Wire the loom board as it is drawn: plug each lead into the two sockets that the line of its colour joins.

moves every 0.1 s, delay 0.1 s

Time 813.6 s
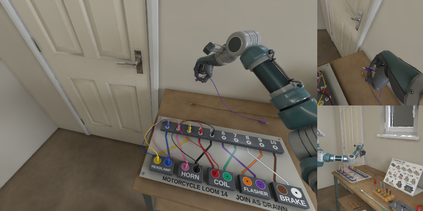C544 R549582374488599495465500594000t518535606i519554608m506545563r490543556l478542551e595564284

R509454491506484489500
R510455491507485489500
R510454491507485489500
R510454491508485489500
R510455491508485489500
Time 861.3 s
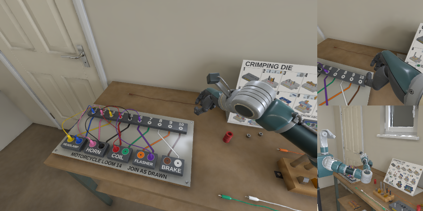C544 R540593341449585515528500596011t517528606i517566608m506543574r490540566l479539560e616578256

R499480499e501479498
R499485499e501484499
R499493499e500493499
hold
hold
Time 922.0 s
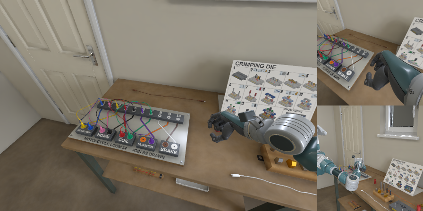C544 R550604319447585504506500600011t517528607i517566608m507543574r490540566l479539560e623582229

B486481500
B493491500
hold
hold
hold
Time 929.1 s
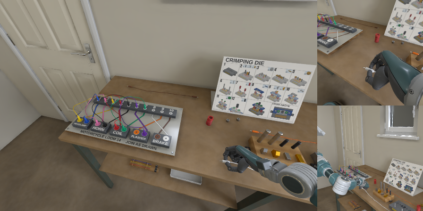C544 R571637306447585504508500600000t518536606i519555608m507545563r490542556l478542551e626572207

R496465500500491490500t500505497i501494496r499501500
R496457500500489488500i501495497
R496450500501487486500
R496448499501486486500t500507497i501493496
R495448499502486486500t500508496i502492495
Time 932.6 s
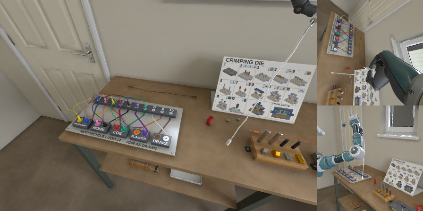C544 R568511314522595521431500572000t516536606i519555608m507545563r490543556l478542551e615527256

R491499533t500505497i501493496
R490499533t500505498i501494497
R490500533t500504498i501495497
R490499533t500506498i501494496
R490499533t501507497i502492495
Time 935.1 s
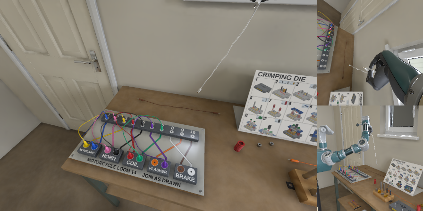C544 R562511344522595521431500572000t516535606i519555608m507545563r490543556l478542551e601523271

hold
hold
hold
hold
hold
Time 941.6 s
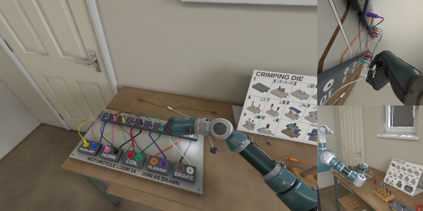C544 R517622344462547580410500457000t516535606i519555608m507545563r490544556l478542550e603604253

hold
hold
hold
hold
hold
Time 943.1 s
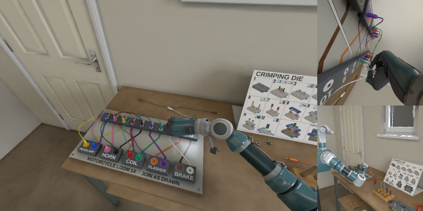C544 R517622344462547580410500457000t516535606i519555608m507545563r490544556l478542550e604603252

hold
hold
hold
hold
hold
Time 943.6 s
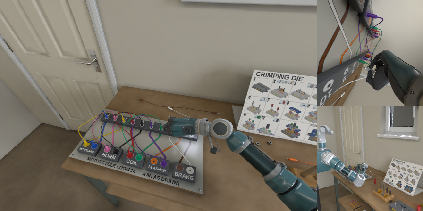C544 R517622344462547580410500457000t516535606i519555608m507545563r490544556l478542550e604603252

hold
hold
hold
hold
hold
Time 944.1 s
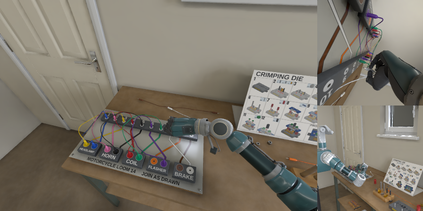C544 R517622344462547580410500457000t516535606i519555608m507545563r490544556l478542550e604603252

hold
hold
hold
hold
hold
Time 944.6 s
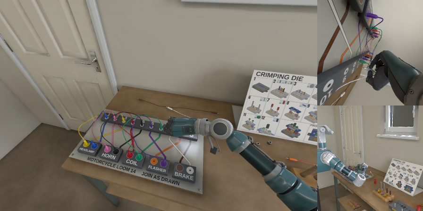C544 R517622344462547580410500457000t516535606i519555608m507545563r490544556l478542550e604603252

hold
hold
hold
R498506501498500501500
R497513503497500502500
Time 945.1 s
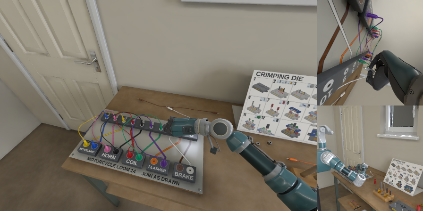C544 R517622344462547580410500457000t516535606i519555608m507545563r490544556l478542550e604603252

R497516504497500502500
R497514503498500502500e495506501
R498510501e497503501
R499507499499500501500
R499505498
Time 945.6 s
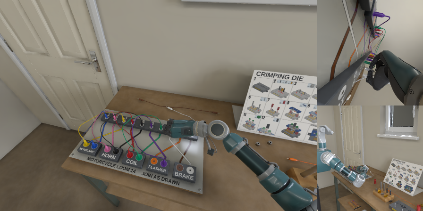C544 R517629346461549578410495457000t516535606i519555608m507545563r490544556l478542550e601606253

R499504498
R499502498
R500502497
R501501495t501506497i501494497
R502501494t501507496i501493496
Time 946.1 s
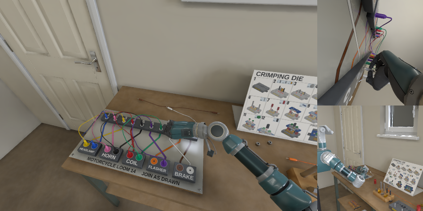C544 R517630345460549578410494457000t515535606i519555608m507545563r490544556l478542550e601607252

Rt502508496i502492495
Rt502509495i502490494
R499501500t502510495i502489493
R498502501t502511495
hold
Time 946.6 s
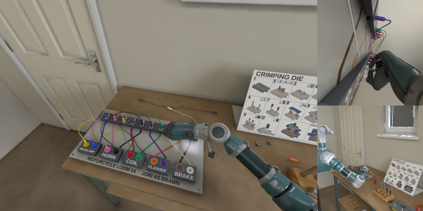C544 R517630344460549578410494457000t516536605i520555608m507545563r490544556l478542550e602607251

R500503500
hold
hold
hold
hold
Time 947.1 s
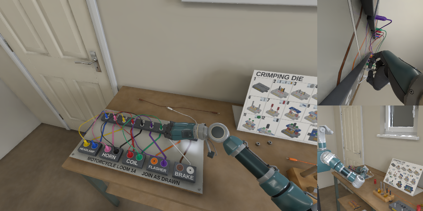C544 R517631344460549578410494457000t515536606i522555608m507545563r490544556l478542550e601607251

hold
hold
hold
hold
Rt504510495
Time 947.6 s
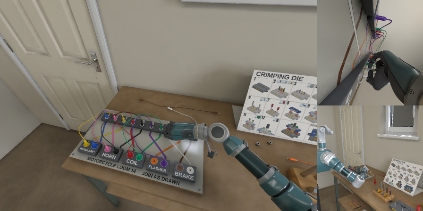C544 R517631344460549578410494457000t515536606i522555608m507545563r490544556l478542550e601607251

hold
hold
hold
hold
R501501500
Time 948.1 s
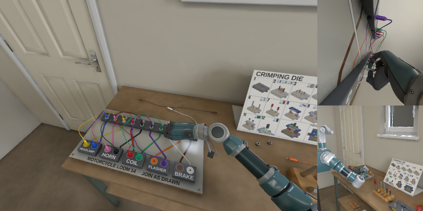C544 R517631344460549578410494457000t515536606i522555608m507545563r490544556l478542550e601607251

R502502501t505518489i500483487m500500501r500499501l500500501
Rt507526481i503476479
R502503500t507527480i503475477
R501503500t507528479i505473476
R501504500t507527480i507473476m500500499r500501499
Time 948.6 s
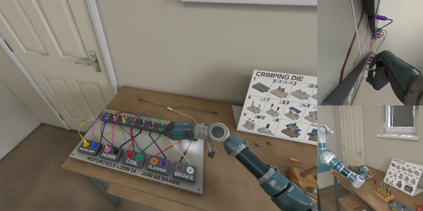C544 R518631344460549578410494457000t515537605i519555608m507545564r490543557l478542551e601607251

R500504500
R500504500
hold
hold
R499503499
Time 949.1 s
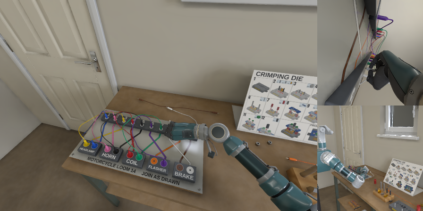C544 R518632345460549578410494457000t515538606i518556609m507545563r490543556l478542551e601608251

hold
hold
R499505499
R500508499
R500510499499500500500
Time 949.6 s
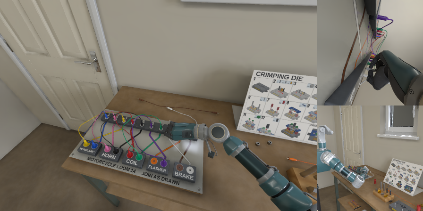C544 R518632345460549578410494457000t515538606i518556609m507545563r490543556l478542551e601608251

R501512499499500501500
R501513499
R502511498
R502511498499500500500t508525481i508472474
R501511498t507525480i507472476
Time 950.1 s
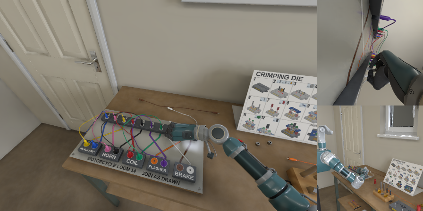C544 R518634345459548578410492457000t515539605i518556609m507545563r490543556l478542551e600609251

hold
R500511498
hold
hold
R500505498499499498500
R499501498500499497500
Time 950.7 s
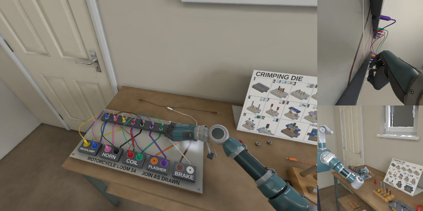C544 R518634345459547578410492458000t514539605i518557609m507545563r490543556l478542551e600610251

R499499498500500497500
hold
hold
hold
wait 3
Rt503514491i503484490
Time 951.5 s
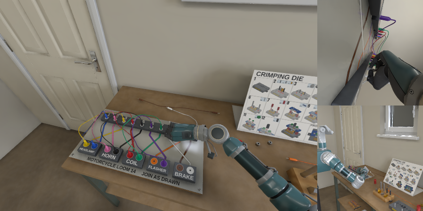C544 R518633344460549578410494457000t515539605i518556609m507545563r490543556l478542551e600609250

Rt499500500i500499500
R499500499t500499500i500501500
Rt500498500i499502500
Rt501498499i500502499
Rt501497500i500502500
Rt501492501i499508499m500499504r500498503l501498502
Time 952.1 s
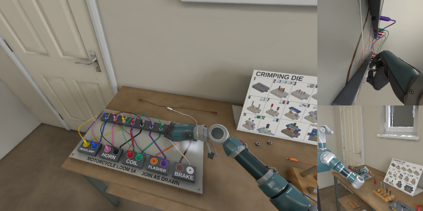C544 R518634344460549578410494457001t515536605i518559609m507545563r490543556l478542551e600608250

R499499499t502492502i499509498m500498507r500499503l500499503
Rt501495501i499505499m500498507r500498506l501498506
Rt501498500m500500506r500499504
Ri500499500m499501505l500500503
Rt501500500r500500502l500500502
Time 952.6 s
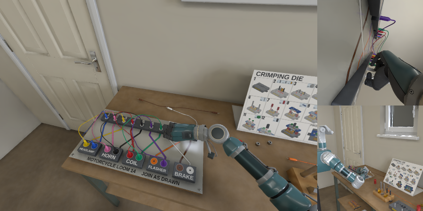C544 R518633344460549578410494457011t516529606i517566608m507543571r490541562l478539557e600608250

R501497495t501500500r500500502
R504491488i500499500m500500501r500500502
R507484484499501500500r500500502l501500501e516488490
R507479485496502499500
R504475492492505499500r500499501
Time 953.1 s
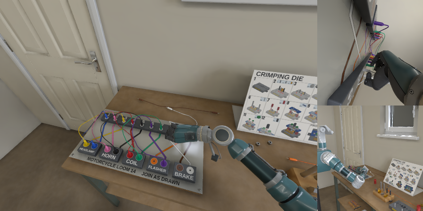C544 R520629340461550577409494458011t517529606i517566608m506543574r490541565l479539559e604606248

R501472500488508499500r500499501
R498470505485510499500
R498468508483511499500
R497468509482511501500
R498470511482511502500
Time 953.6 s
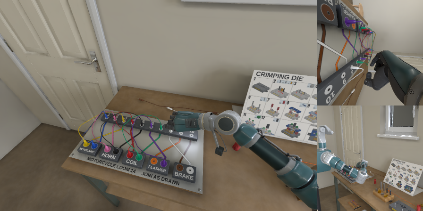C544 R522615341474568568404488475011t518529606i517566608m506543574r490540566l479539559e609595254

R499474513483511502500
R499477515483511502500
R499482515483511503500
R499489512483511505500
R499494508484511505500
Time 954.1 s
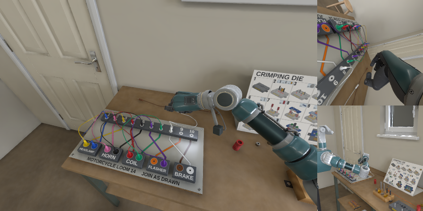C544 R522604348482585549402480500011t518529606i517566608m506543574r490540566l479539559e606586266

R499495507484511506500
R499495508485511507500
R500496509485511507500
R500497509485511507500
R500496509486511508500e496497506
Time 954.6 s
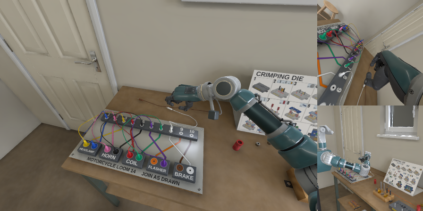C544 R522603351479594527408472526011t518529606i517566608m506543574r490540566l479539559e602584271

R501498510487512509500e497498504
R501498510487513509500
R500499510488513510500
R500499511489513510500
R501500511490514510500
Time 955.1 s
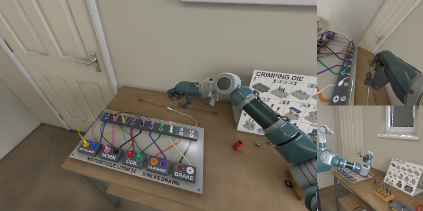C544 R523602356468594511421467552011t518529606i517566608m506543574r490540566l479539559e601583273

R502500512490515509500
R501501512491516509500
R501501513492516509500
R500501512493517508500
R501500512493517507500
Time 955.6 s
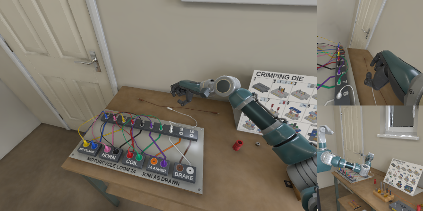C544 R524602363455589506445466576011t518529606i517566608m506543574r490540566l479539559e600585273

R500500511493518506500
R500501511494518506500
R500501511494519505500
R500501511494519505500
R499500510494519504500e497498504
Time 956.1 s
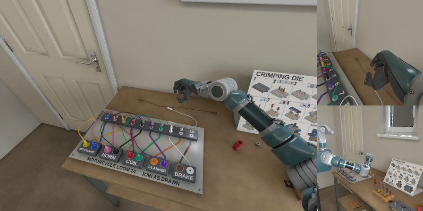C544 R524603369449585512476472593011t518529606i517566608m506543574r490540566l479539559e600585273

R499502509494519503500
R499501509494519503500
R498502509493519503500
R499503508493519503500
R499504508493519502500
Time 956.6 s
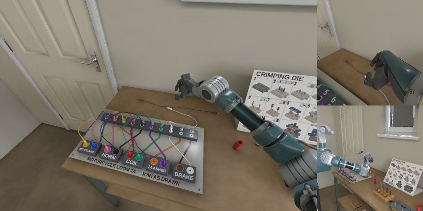C544 R524604375449584520510482598011t518529606i517566608m506543574r490540566l479539559e597586276

R499504507493519502500
R498504506493519502500
R498505506493519503500
R499505506493519503500
R499515508494515502500
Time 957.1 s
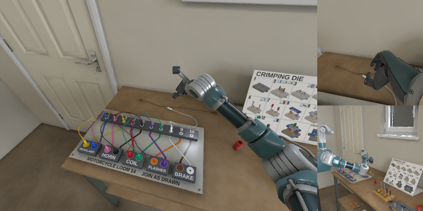C544 R525606379453584527543495590011t518529606i517566608m506543574r490540566l479539559e589588281

R500532513497509501500e486508505
R500547512e489515499
R500551507e492519494
R499546501e493519493
R499536499e494515494
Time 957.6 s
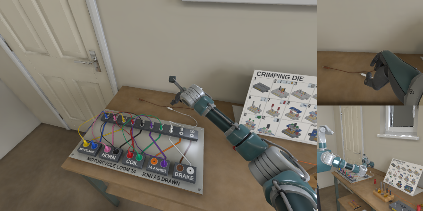C544 R525625384455585528553500585011t518529606i517566608m506543574r490540566l479539559e583593282

R499525499e495510496
R499516499e496506498
R499508500e498502500
hold
R499500499
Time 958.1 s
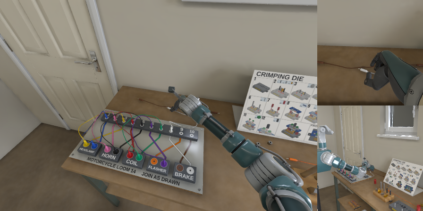C544 R525635384455585528553500585011t518529606i517566608m506543574r490540566l479539559e581598280

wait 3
R495506504500501500500
R492512508500502500500
R489517510499502500500
R490517509500502500500
R493514506
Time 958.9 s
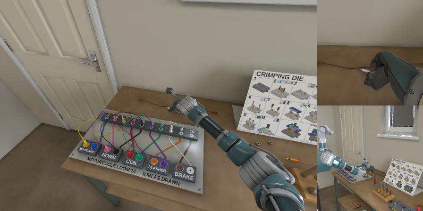C544 R523639387455585529554500584011t518529606i517566608m506543574r490540566l479539559e576599281

R496511503500501500500
R499508501
R499508500
hold
R498503499
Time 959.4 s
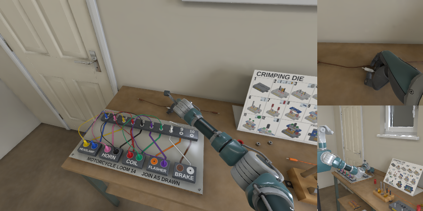C544 R522645389456585529555500583010t518529606i518565607m506543574r490540566l479539559e572601282

hold
Ri500501501
Rt500503500i500498501
Rt500505500i500496501
hold
Ri500500501
Rt500502500i500501500
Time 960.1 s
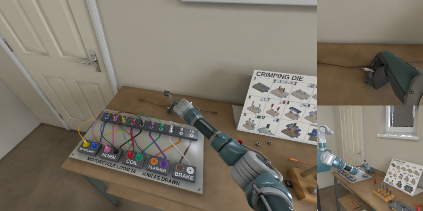C544 R522645389456585530556500583006t518532606i518563608m506543574r490540566l479539559e572601282

hold
Rt500502500
hold
Rt500502500
hold
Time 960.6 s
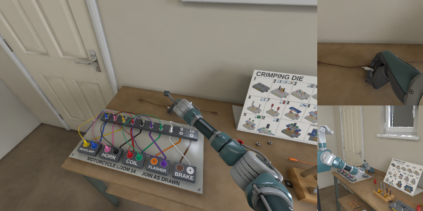C544 R522645389456585530555500583004t518535606i518564607m506543574r490540566l479539559e572601282

hold
hold
Rt500501500
Rt500497499
Rt500501498i500496499m500500498r500500499l500500499
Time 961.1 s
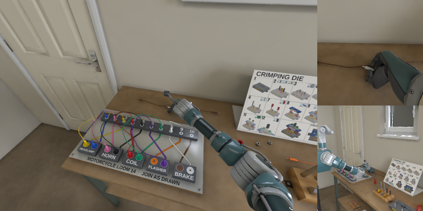C544 R522645389456585530555500583002t518537606i518564607m506543574r490540566l479539559e572601282

Rt500506496i501492497m500500497r500500497l500500497
Rt501509495i502489495m500500497l501500497
Rt501508496m500500497r500500497
Rt501507497i501493497m500500497r500500497l501501498
Rm500500497l500500498
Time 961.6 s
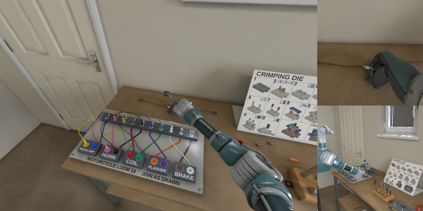C544 R522646389456585529555500583000t518539604i519560605m506543571r490540563l479539556e572601282

Rt501507496i501492497m500500497r500500497l500500498
R498497498t501508496m500500497r500500497l500500498
R498493498m500500497l500501498
R499487499t500507497i501492497m500500497r500501497l500501498
R499483499t500503499i500496499l500501498
